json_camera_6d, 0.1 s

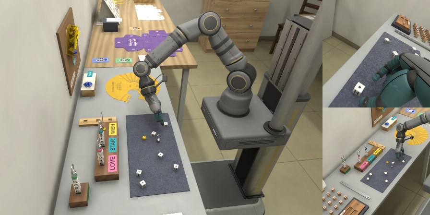R 2 50 977, 29 74 60, 11 60 -79, 22, tips 13 15 105, 13 63 105, 6 37 62. Camera 665, 5 -80 -60
{"arm": {"position": [0.002, 0.050, 0.977], "rotation": [0.950, -0.298, -0.096, 0.108, 0.599, -0.793], "gripper": 0.022, "thumb": [0.013, 0.015, 0.105], "index": [0.013, 0.063, 0.105], "middle": [0.006, 0.037, 0.062]}}

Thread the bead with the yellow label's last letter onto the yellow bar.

{"arm": {"position": [0.006, 0.055, 0.981], "rotation": [0.951, -0.292, -0.102, 0.099, 0.600, -0.794], "gripper": 0.019, "thumb": [0.013, 0.019, 0.105], "index": [0.013, 0.060, 0.105], "middle": [0.006, 0.037, 0.062]}}
